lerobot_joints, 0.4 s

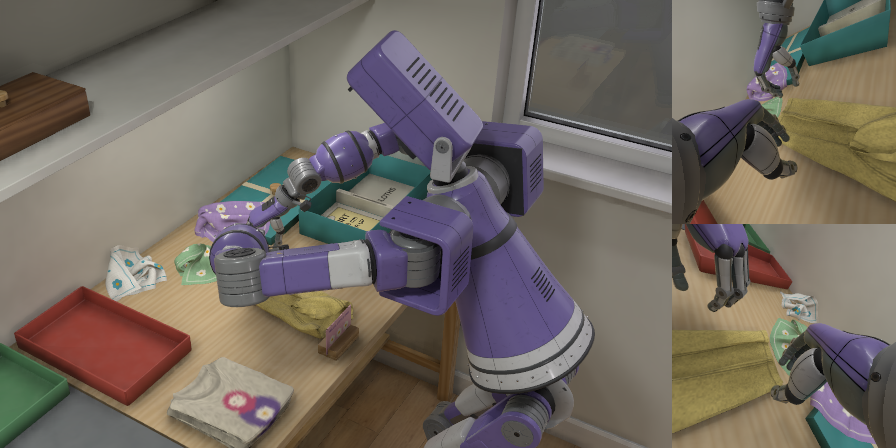R joints 108 32 -102 83 70 -37 24, 606 -59 73, 0 0 -100, 79 61 0, 35, tips 15 22 124, 21 72 125, 4 72 125, -13 72 122. L joints 116 45 -111 103 69 -33 23, 529 97 87, 0 0 -100, -70 71 0, 34, tips 15 -23 125, 21 -71 126, 4 -72 126, -13 -72 122. Torso joints 423. Base. Camera -459 1295 1281, 44 -70 -55, -85 -53 0
{"right_j1.pos": 107.6, "right_j2.pos": 32.1, "right_j3.pos": -101.6, "right_j4.pos": 82.9, "right_j5.pos": 69.5, "right_j6.pos": -37.4, "right_j7.pos": 23.7, "right_grip.pos": 36, "right_thumb_x.pos": 15.0, "right_thumb_y.pos": 21.9, "right_thumb_z.pos": 124.3, "right_index_x.pos": 20.8, "right_index_y.pos": 71.5, "right_index_z.pos": 125.1, "right_middle_x.pos": 4.0, "right_middle_y.pos": 71.7, "right_middle_z.pos": 125.0, "right_ring_x.pos": -12.7, "right_ring_y.pos": 71.5, "right_ring_z.pos": 122.0, "left_j1.pos": 115.6, "left_j2.pos": 45.3, "left_j3.pos": -111.4, "left_j4.pos": 102.9, "left_j5.pos": 69.5, "left_j6.pos": -33.4, "left_j7.pos": 23.0, "left_grip.pos": 35, "left_thumb_x.pos": 15.1, "left_thumb_y.pos": -22.7, "left_thumb_z.pos": 124.7, "left_index_x.pos": 21.2, "left_index_y.pos": -71.2, "left_index_z.pos": 125.9, "left_middle_x.pos": 4.4, "left_middle_y.pos": -71.6, "left_middle_z.pos": 125.8, "left_ring_x.pos": -12.8, "left_ring_y.pos": -71.7, "left_ring_z.pos": 121.8, "t1.pos": 422.7, "forward.pos": 0.0, "left.pos": 0.0, "turn_left.pos": 0.0}

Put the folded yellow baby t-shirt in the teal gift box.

{"right_j1.pos": 106.9, "right_j2.pos": 32.2, "right_j3.pos": -101.4, "right_j4.pos": 86.1, "right_j5.pos": 55.0, "right_j6.pos": -43.7, "right_j7.pos": 47.5, "right_grip.pos": 36, "right_thumb_x.pos": 14.9, "right_thumb_y.pos": 21.6, "right_thumb_z.pos": 124.5, "right_index_x.pos": 20.8, "right_index_y.pos": 71.4, "right_index_z.pos": 125.1, "right_middle_x.pos": 3.9, "right_middle_y.pos": 72.5, "right_middle_z.pos": 125.7, "right_ring_x.pos": -12.7, "right_ring_y.pos": 71.6, "right_ring_z.pos": 121.9, "left_j1.pos": 111.1, "left_j2.pos": 35.8, "left_j3.pos": -106.8, "left_j4.pos": 91.2, "left_j5.pos": 59.4, "left_j6.pos": -38.7, "left_j7.pos": 41.6, "left_grip.pos": 35, "left_thumb_x.pos": 15.1, "left_thumb_y.pos": -22.5, "left_thumb_z.pos": 124.8, "left_index_x.pos": 21.2, "left_index_y.pos": -71.2, "left_index_z.pos": 126.1, "left_middle_x.pos": 4.4, "left_middle_y.pos": -71.6, "left_middle_z.pos": 125.9, "left_ring_x.pos": -12.8, "left_ring_y.pos": -71.8, "left_ring_z.pos": 121.7, "t1.pos": 423.6, "forward.pos": 0.1, "left.pos": 0.0, "turn_left.pos": 0.0}
